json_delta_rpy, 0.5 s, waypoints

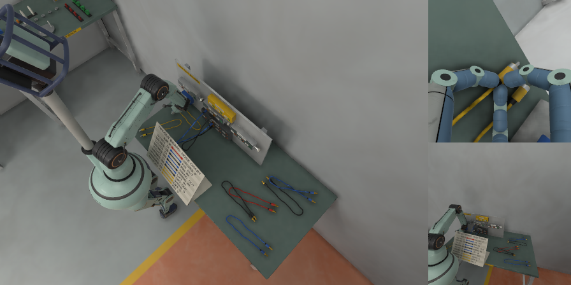R 492 216 767, 6 57 -82, 90 32 29, 8, tips 0 -10 133, 12 7 131, -10 7 132. Base. Camera 20 -705 2278, 28 32 -90, 72 -70 -2

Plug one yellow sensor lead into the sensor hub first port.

{"arm": {"position": {"x": 0.1, "y": 1.9, "z": 26.0}, "rotation": {"roll": 0.2, "pitch": 0.0, "yaw": 0.1}, "grip": 0.00, "thumb": {"thumb_x": 0.0, "thumb_y": 4.1, "thumb_z": -2.0}, "index": {"index_x": -2.9, "index_y": -1.7, "index_z": -1.1}, "middle": {"middle_x": 4.4, "middle_y": -3.9, "middle_z": -3.1}}, "base": {"forward": -0.2, "left": 0.0, "turn_left": 0.0}}
